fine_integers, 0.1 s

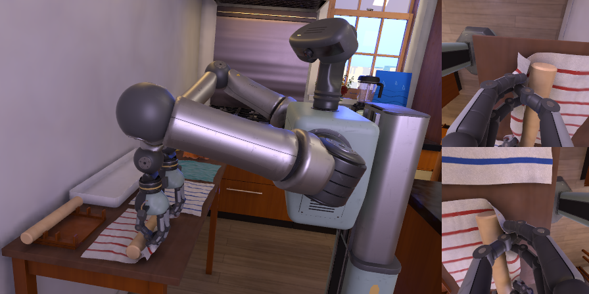R 466 -96 54, -11 0 -99, -99 -1 11, 0, tips 0 -6 145, 23 -10 140, 0 10 148, -23 -7 143. L 464 76 50, -9 -1 -100, 100 -1 -9, 0, tips 0 7 144, 23 9 141, 0 -9 148, -23 11 141. Base. Camera 210 829 545, 12 -96 -27, -99 -14 8
46554,-9609,5350,21705,-21573,-1291,0,0,-580,14497,2303,-973,14034,0,1024,14772,-2303,-658,14294,46445,7562,4952,-21855,-21655,1099,0,0,650,14352,2303,901,14051,0,-867,14762,-2303,1061,14109,0,0,0

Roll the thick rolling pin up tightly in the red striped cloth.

47388,-9645,5909,21553,-21428,-1593,0,0,1964,12860,2303,-1032,13978,0,-997,13946,-2303,-1136,14007,47182,7576,5541,-21689,-21504,1396,0,0,-1416,13083,2303,939,14026,0,1043,13917,-2303,1300,13944,2,6,1
